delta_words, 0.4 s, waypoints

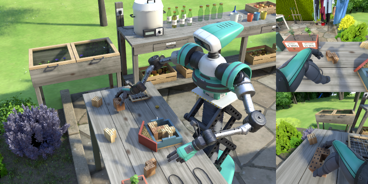R -184 1171 1817, -60 76 -25, -38 1 93, 85, tips 14 -5 125, 24 94 125, 6 95 125, -10 42 56, -22 41 51. L 160 1116 1180, -34 81 47, 81 1 58, 73, tips 15 -2 124, 24 -90 125, 6 -91 125, -10 -40 66, -21 -39 60. Base. Camera 1263, -2 52 86, 100 4 0

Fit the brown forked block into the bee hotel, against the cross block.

R right 71 up 26 near 74 ccw 18 close 15t501515502i499491501m500492500r500500500l500500500 L right 0 open 1t500500500i500500500m500500500r500500499l500500500 B500500500
